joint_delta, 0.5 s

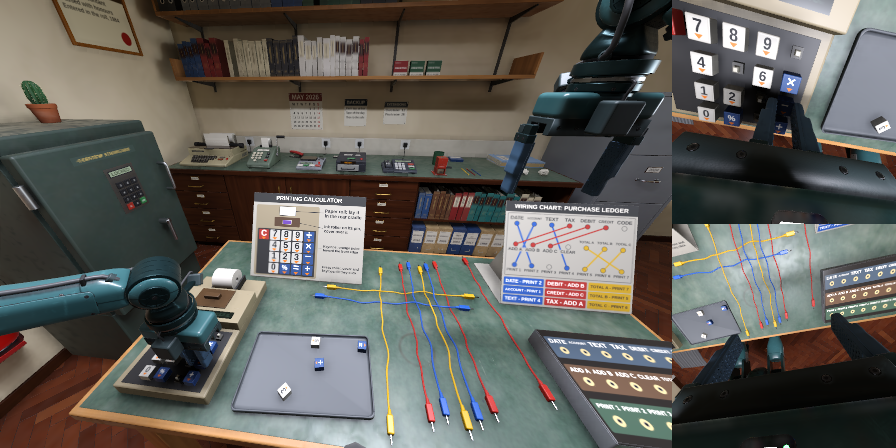R joints 142 43 -122 80 -56 104 -149, 461 -296 1197, 0 0 -100, 0 -100 0, 110. L joints 89 73 -103 126 81 -78 52, 346 294 864, 1 0 -100, -4 -100 0, 19. Torso joints 366. Base. Camera 118 6 1318, 86 6 -51, 7 -100 0

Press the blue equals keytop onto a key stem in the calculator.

R500499500499500501500500 L500501502503500498502515 B500500500
